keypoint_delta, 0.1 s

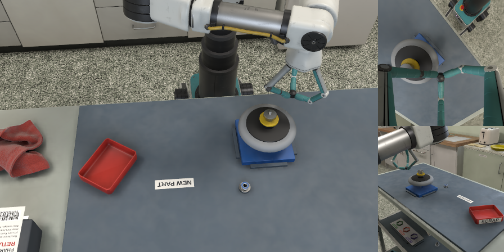R 252 806 662, 0 100 0, 93 0 36, 13, tips 0 -13 168, 11 6 166, -11 6 167. Camera 928, -1 81 59, 100 2 0

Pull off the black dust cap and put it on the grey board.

R548536544511499505488499495t500505498i493496496m507495495
